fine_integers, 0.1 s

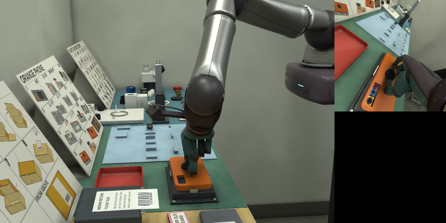R 495 286 33, 1 0 -100, 1 -100 0, 18, tips 16 24 106, 18 68 107, 6 45 62, -10 43 56, -22 42 51. Base. Camera 589 1148 406, -5 -97 -25, -100 6 -2
49461,28564,3251,31377,80,163,1814,1604,2375,10587,1788,6849,10691,641,4529,6234,-1000,4267,5605,-2163,4161,5084,0,0,0

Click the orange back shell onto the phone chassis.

49373,28584,1937,31402,-39,12,331,1602,3172,10335,1946,5736,10332,643,4531,6226,-1013,4294,5590,-2119,4134,5123,2,2,0
